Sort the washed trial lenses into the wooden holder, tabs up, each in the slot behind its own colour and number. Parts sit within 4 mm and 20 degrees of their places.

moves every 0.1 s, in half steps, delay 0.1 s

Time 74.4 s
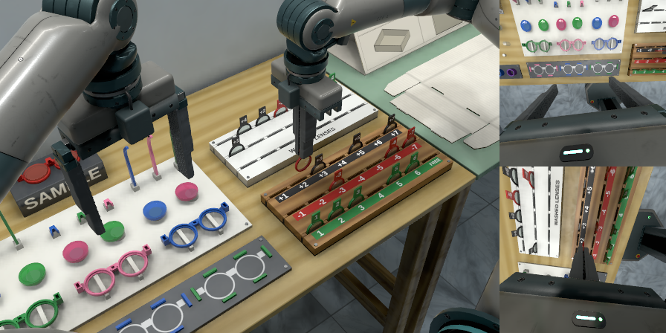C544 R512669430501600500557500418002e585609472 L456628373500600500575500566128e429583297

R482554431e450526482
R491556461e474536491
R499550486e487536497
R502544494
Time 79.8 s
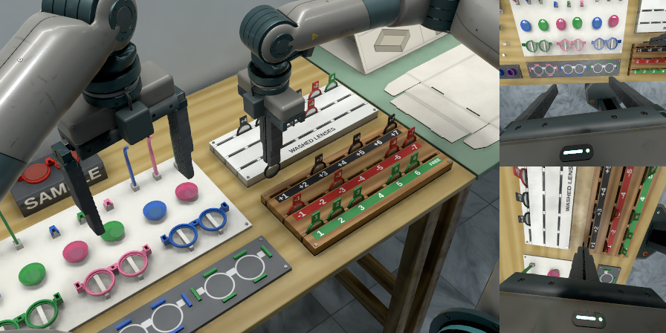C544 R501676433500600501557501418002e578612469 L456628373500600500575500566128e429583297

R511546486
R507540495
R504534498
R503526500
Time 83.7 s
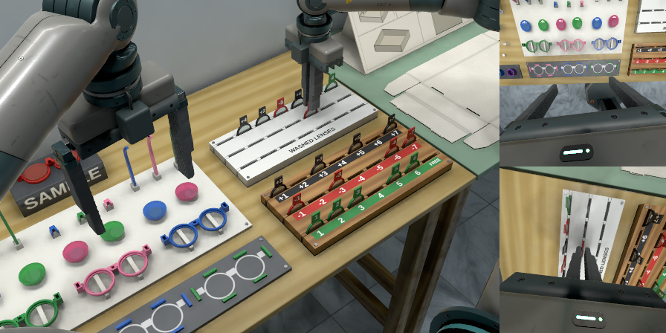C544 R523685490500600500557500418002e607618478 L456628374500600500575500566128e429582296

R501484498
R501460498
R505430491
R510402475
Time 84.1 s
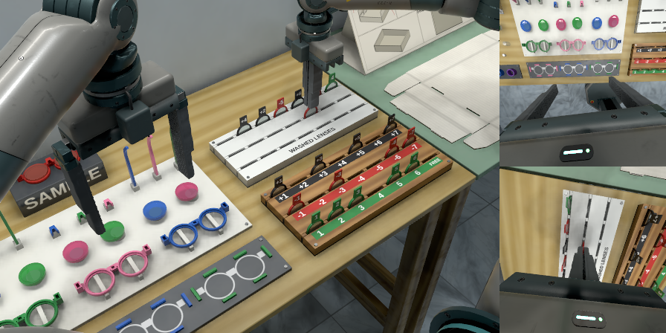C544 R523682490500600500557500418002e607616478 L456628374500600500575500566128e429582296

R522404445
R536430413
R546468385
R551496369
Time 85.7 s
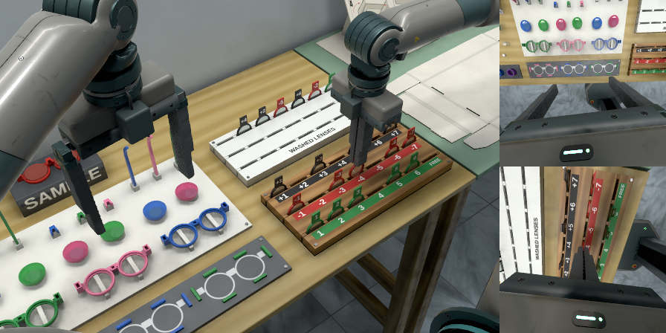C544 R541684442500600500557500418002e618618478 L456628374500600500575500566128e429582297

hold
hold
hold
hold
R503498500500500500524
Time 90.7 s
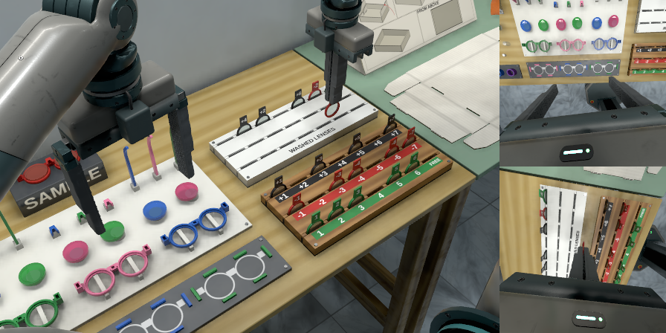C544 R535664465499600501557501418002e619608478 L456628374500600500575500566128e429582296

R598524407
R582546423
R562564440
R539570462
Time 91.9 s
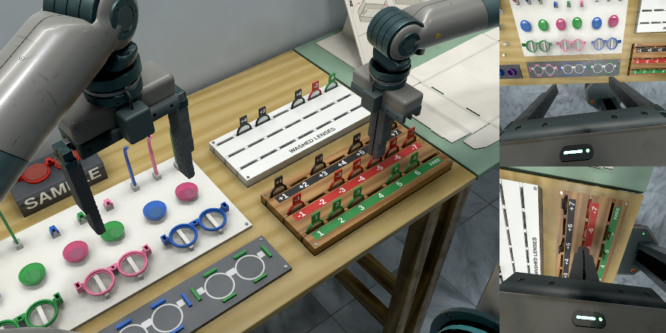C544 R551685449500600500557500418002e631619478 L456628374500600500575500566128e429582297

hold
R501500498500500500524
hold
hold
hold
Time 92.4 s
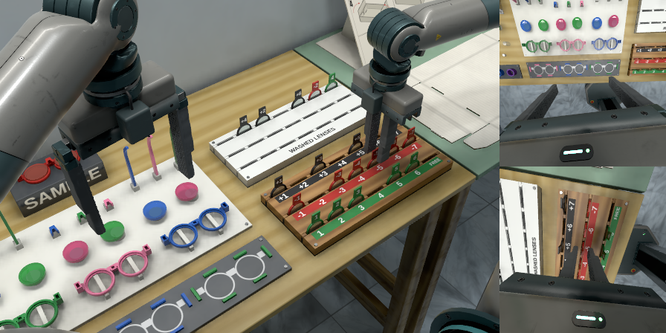C544 R551685449500600500557500418026e631619478 L456628374500600500575500566128e429582297

R501494498
R500476500e499482502
R497454503
R488430518
R474420538
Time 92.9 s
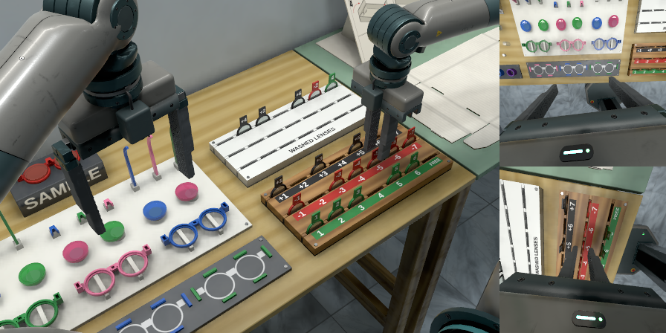C544 R551679450500600500557500418026e631615478 L456628374500600500575500566128e429582297

R455432564
R440454585
R428476599
R426488605
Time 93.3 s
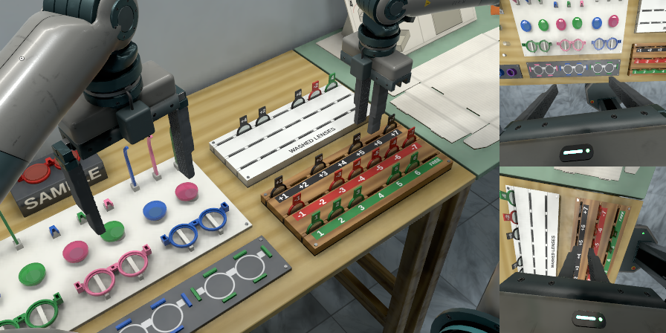C544 R543671460500600499557499418026e625612478 L456628374500600500575500566128e429582297

R425494607e430494500
R425498609
R425498609
R424502608
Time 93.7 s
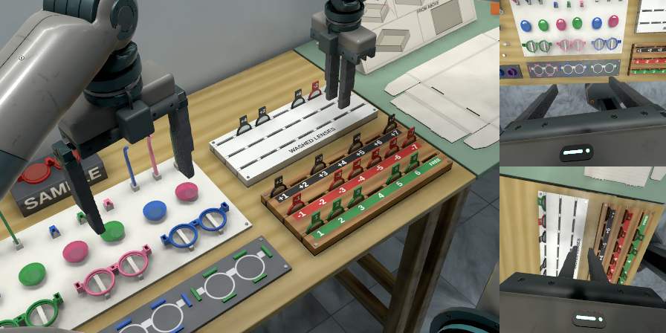C544 R529670481501600499557499418026e614611478 L456628374500600500575500566128e429582296

R426514605
R433530597
R450554573
R470570545
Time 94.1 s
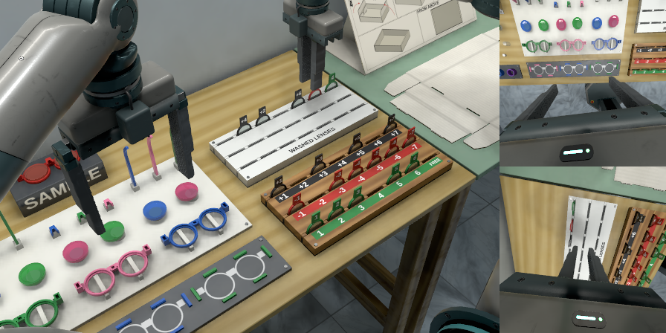C544 R519672495501600499557499418026e601613476 L456628374500600500575500566128e429582296

R487572523
R496558507
R499536502
hold
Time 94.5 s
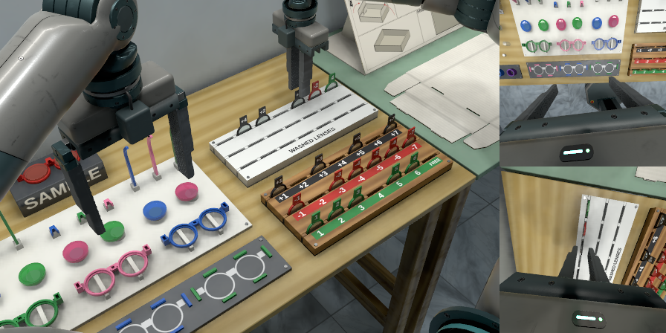C544 R516684500500600500557500418026e598618476 L456628374500600500575500566128e429582296

R501504498
hold
hold
hold
R501498498500500500474
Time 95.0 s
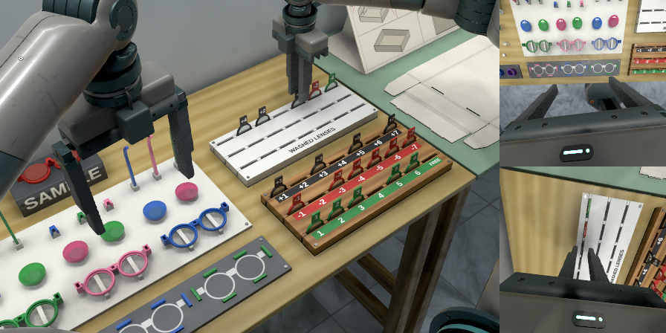C544 R516685500500600500557500418026e599618476 L456628374500600500575500566128e429582296

hold
hold
hold
R503486497
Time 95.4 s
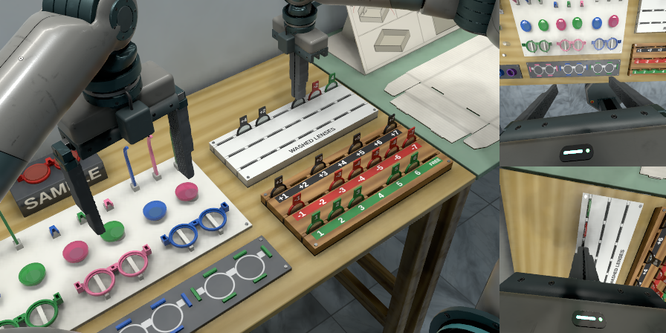C544 R516685500500600500557500418002e599618476 L456628374500600500575500566128e429582296

R503464497
R509434492
R521406481
R543404463
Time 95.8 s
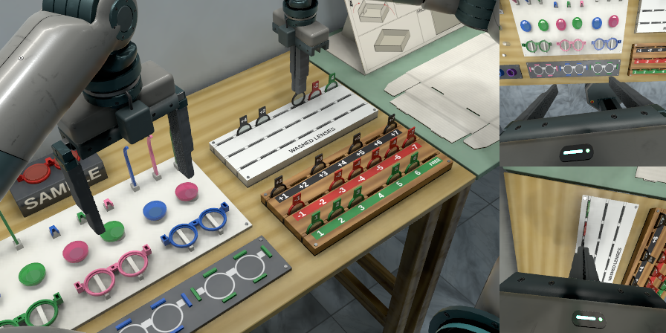C544 R517676499500600500557500418002e600614476 L456628374500600499575500566128e429582296

R571428442
R594462424e595480511
R605492413
R609510409
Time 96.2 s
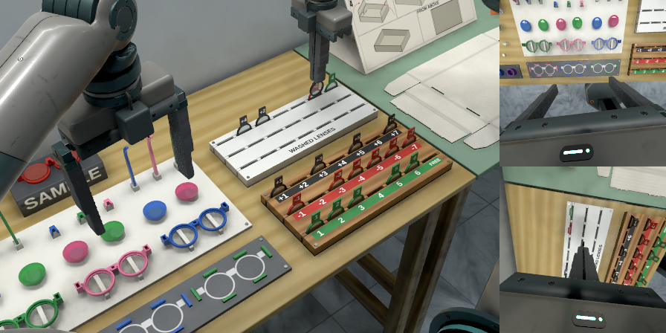C544 R532668486500600501557501418002e614610478 L456628374500600500575500566128e429582296

R610520407
R605528410
R598534415
R580542431
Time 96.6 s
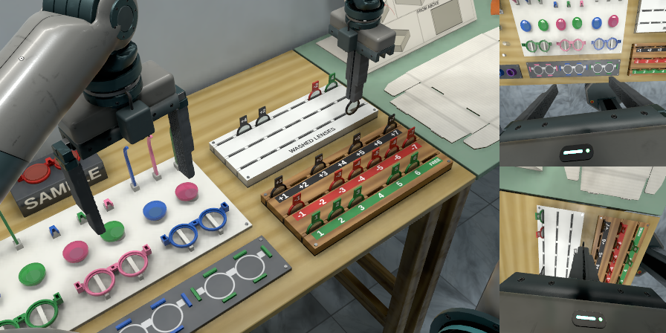C544 R547672474500600501557501418002e632612478 L456628374500600500575500566128e429583296

R554546454
R530548473
R513546487
R505540494
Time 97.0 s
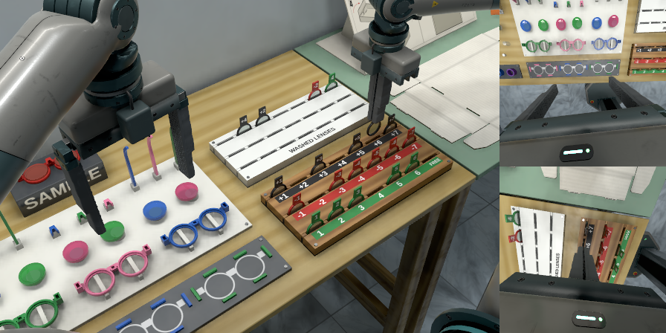C544 R553679468500600500557500418002e638616477 L456628374500600500575500566128e429583297

R503534497
R501526498
hold
hold
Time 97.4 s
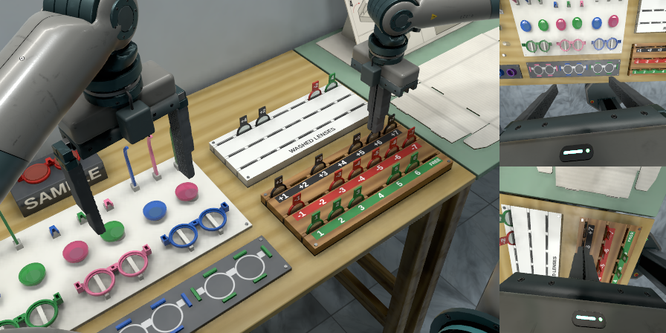C544 R554684468500600500557500418002e638619477 L456628374500600500575500566128e429583297

hold
hold
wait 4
R500500497500500500524
hold
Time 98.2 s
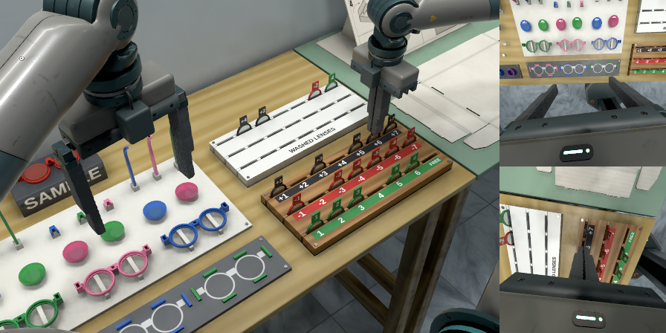C544 R554685468500600500557500418026e638619477 L456628374500600500575500566128e429583297

hold
R501498498
R501486498
R501466498
R495442506e492468501 Le499500504
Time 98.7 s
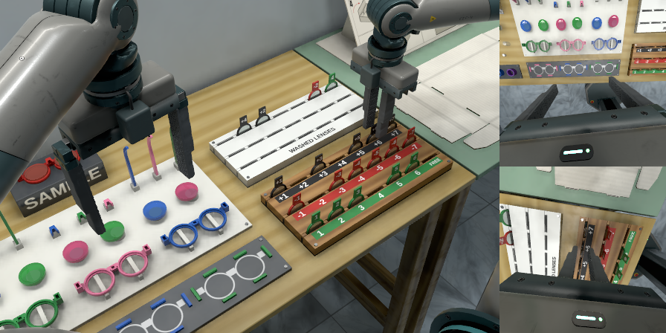C544 R554683468500600500557500418026e638618477 L456628374500600500575500566128e429583297

R486420520
R470422543
R451442569
R435466589
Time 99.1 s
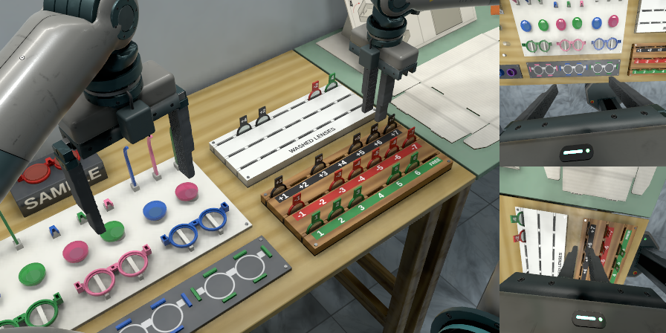C544 R549672474500600500557500418026e634612477 L456628373500600500575500566128e429582297

R427484601
R426492605
R426496605
R427506603
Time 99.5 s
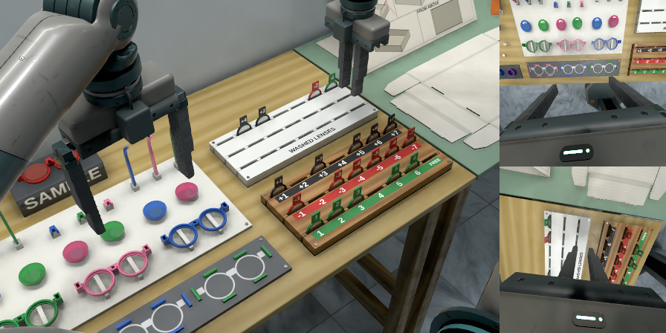C544 R537670491500600499557499418026e621612478 L456628374500600499575500566128e429582297

R431522599
R444544581
R463566555
R480572530
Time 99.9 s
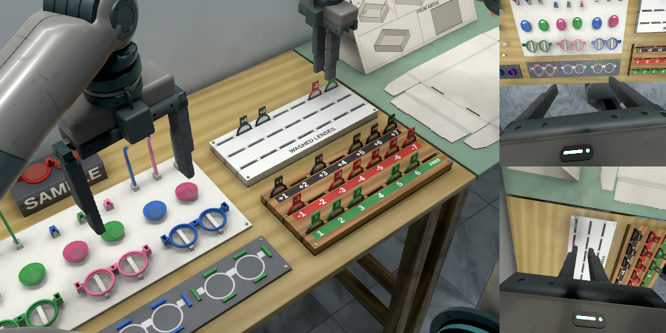C544 R527675505501600499557499418026e608614478 L456628374500600500575500566128e429582296

R493564512e486524499
R499546504e490518500
hold
hold
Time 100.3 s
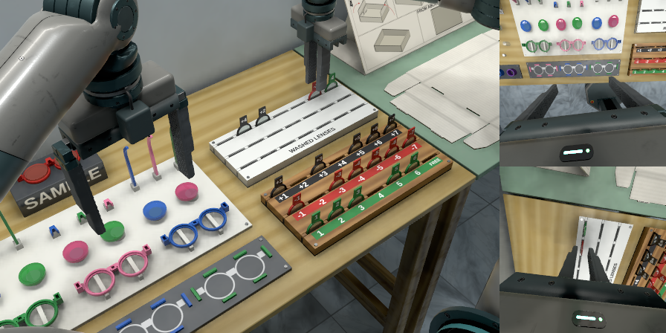C544 R526684506500600500557500418026e607618477 L456628374500600500575500566128e429582296

hold
hold
R501498498500500500474
hold
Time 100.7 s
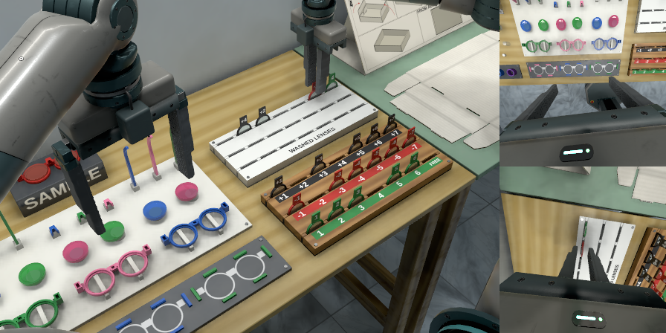C544 R526685507500600500557500418024e607618477 L456628374500600500575500566128e429582296

R501498498
hold
R503494497
R503476497
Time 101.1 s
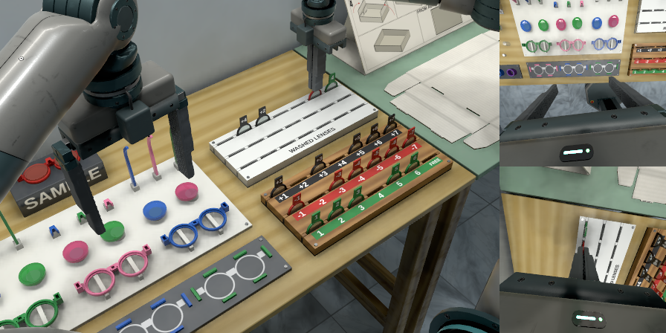C544 R526684507500600500557500418002e607618477 L456628374500600500575500566128e429582296

R501450496
R501416483
R499398463
R498404431
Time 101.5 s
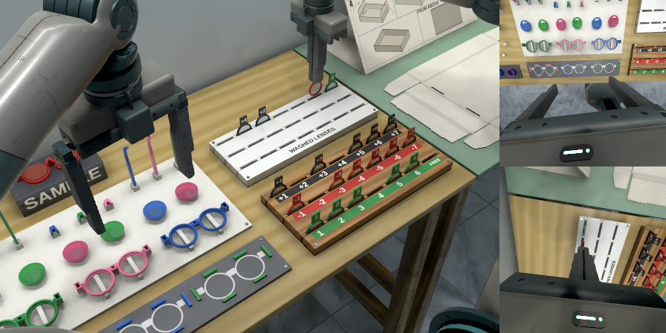C544 R526674505500600500557500418002e607613477 L456628374500600500575500566128e429582296

R493428398
R491458376
R491478363
R491490357
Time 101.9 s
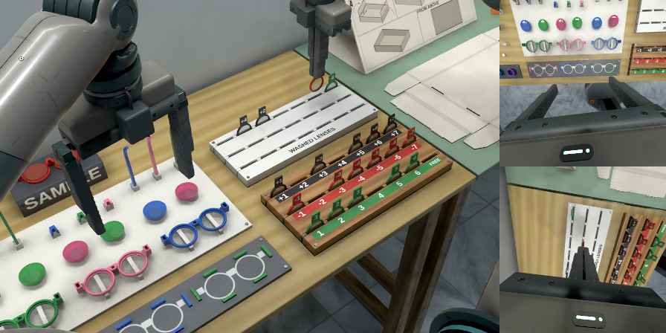C544 R524665484500600501557500418002e609608477 L456628374500600500575500566128e429583296

R490496355
R492498353
R492500353
R490500355e461492494
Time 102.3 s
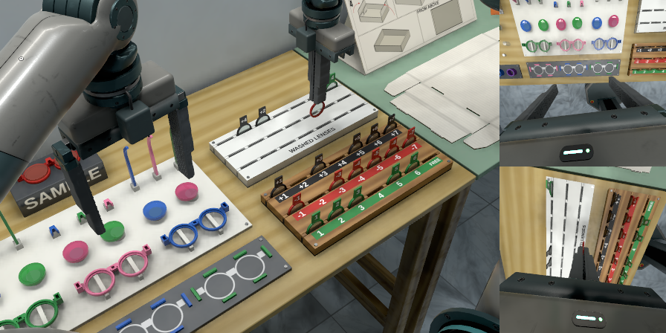C544 R523664461500600501557500418002e606608477 L456628374500600500575500566128e429583297

R490502355
R490508355
R491520360
R493542380
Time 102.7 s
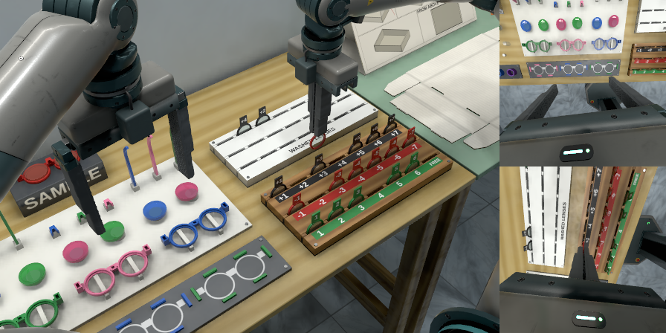C544 R521666440500600501557500418002e597607475 L456628373500600500575500566128e429582297

R495562405
R499570442
R500566469499500502500
R502554488
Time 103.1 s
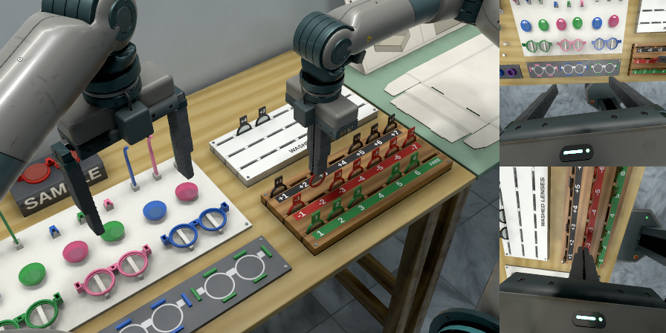C544 R520676428501600500557500418002e591613474 L456628373500600500575500566128e429582297

R504546495
R503536500
R503532500
hold
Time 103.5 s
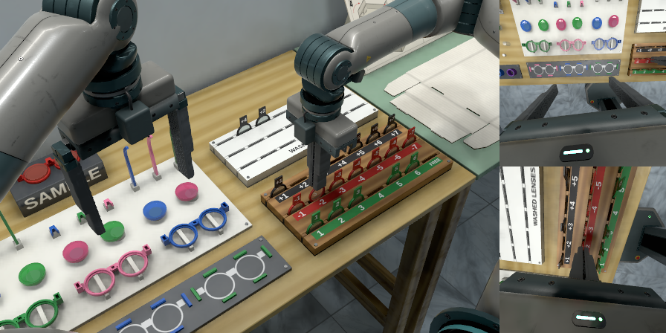C544 R520683428500600500557500418002e591617474 L456628373500600500575500566128e429582296

R503510500
hold
hold
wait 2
R501500498500500500524
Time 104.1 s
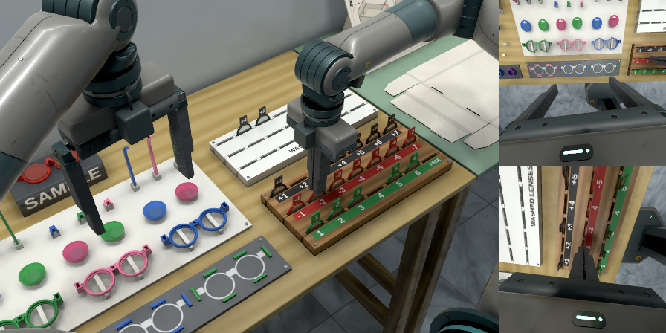C544 R520685428500600500557500418002e591618474 L456628373500600500575500566128e429582296

hold
hold
hold
R502486501
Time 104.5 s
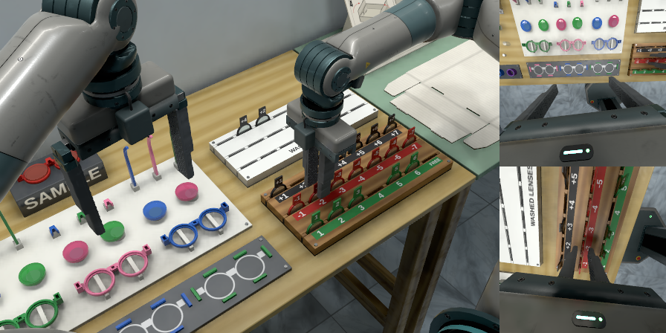C544 R520685428500600500557500418026e591618474 L456628373500600500575500566128e429582296

R502466501
R494442511
R483422527
R464422550e493452496
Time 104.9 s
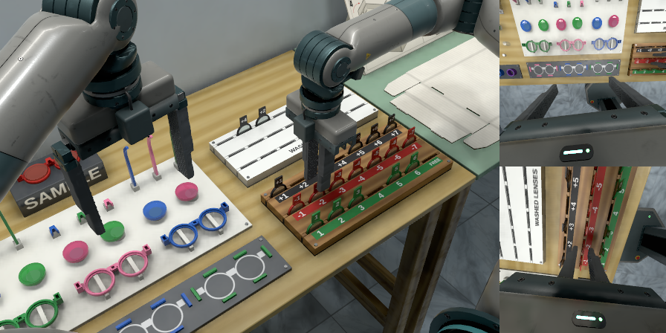C544 R518676430500600500557500418026e591614474 L456628373500600500575500566128e429582296

R448442576
R435466594
R429484605
R426492608
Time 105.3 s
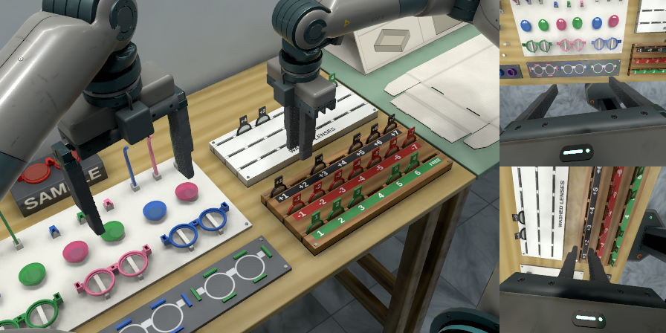C544 R508670445501600499557499418026e588610473 L456628374500600500575500566128e429582297

R425496609
R425498609
R425500609
R426508608
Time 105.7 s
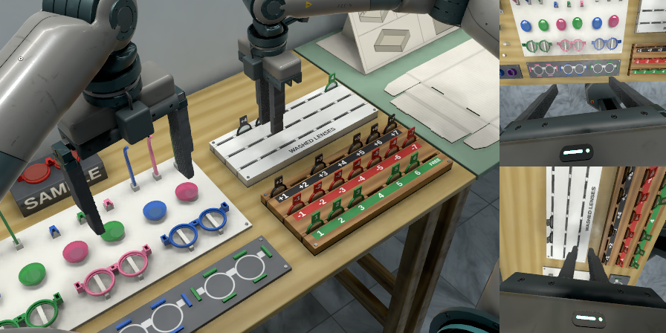C544 R497670461501600499557499418026e581610471 L456628373500600500575500566128e429582296

R429522605
R441542587
R462564559
R480572533
